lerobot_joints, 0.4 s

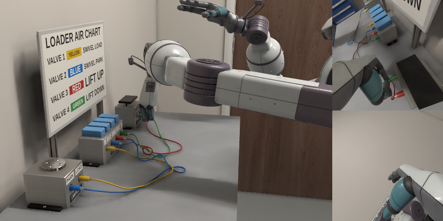R joints 72 57 3 140 30 -59 126, 653 -286 449, 71 70 13, 66 -71 23, 119, tips 21 -14 152, 30 130 154, 6 130 155. L joints 132 -8 -91 56 -91 102 -20, 821 -259 38, 8 -42 -91, 7 -90 42, 0, tips 25 -47 132, 28 -67 134, 9 -54 85. Torso joints 273. Camera 485 1062 488, 19 -94 -30, -98 -20 0
{"right_j1.pos": 72.2, "right_j2.pos": 57.2, "right_j3.pos": 3.1, "right_j4.pos": 139.8, "right_j5.pos": 29.6, "right_j6.pos": -59.1, "right_j7.pos": 126.2, "right_grip.pos": 100, "right_thumb_x.pos": 21.3, "right_thumb_y.pos": -13.6, "right_thumb_z.pos": 151.9, "right_index_x.pos": 30.0, "right_index_y.pos": 129.6, "right_index_z.pos": 153.6, "right_middle_x.pos": 5.7, "right_middle_y.pos": 130.3, "right_middle_z.pos": 154.5, "left_j1.pos": 132.0, "left_j2.pos": -8.1, "left_j3.pos": -91.5, "left_j4.pos": 56.2, "left_j5.pos": -90.7, "left_j6.pos": 101.7, "left_j7.pos": -20.5, "left_grip.pos": 0, "left_thumb_x.pos": 24.9, "left_thumb_y.pos": -47.2, "left_thumb_z.pos": 132.3, "left_index_x.pos": 27.7, "left_index_y.pos": -66.6, "left_index_z.pos": 134.1, "left_middle_x.pos": 9.0, "left_middle_y.pos": -54.3, "left_middle_z.pos": 84.7, "t1.pos": 273.4}

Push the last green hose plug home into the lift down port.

{"right_j1.pos": 72.2, "right_j2.pos": 57.1, "right_j3.pos": 2.9, "right_j4.pos": 139.6, "right_j5.pos": 29.5, "right_j6.pos": -59.0, "right_j7.pos": 126.2, "right_grip.pos": 100, "right_thumb_x.pos": 21.2, "right_thumb_y.pos": -13.5, "right_thumb_z.pos": 151.9, "right_index_x.pos": 30.0, "right_index_y.pos": 129.5, "right_index_z.pos": 153.6, "right_middle_x.pos": 5.7, "right_middle_y.pos": 130.2, "right_middle_z.pos": 154.5, "left_j1.pos": 132.0, "left_j2.pos": -8.8, "left_j3.pos": -91.6, "left_j4.pos": 53.3, "left_j5.pos": -90.8, "left_j6.pos": 101.6, "left_j7.pos": -22.6, "left_grip.pos": 0, "left_thumb_x.pos": 25.7, "left_thumb_y.pos": -58.6, "left_thumb_z.pos": 126.7, "left_index_x.pos": 29.7, "left_index_y.pos": -55.6, "left_index_z.pos": 128.6, "left_middle_x.pos": 9.1, "left_middle_y.pos": -55.3, "left_middle_z.pos": 78.9, "t1.pos": 273.4}
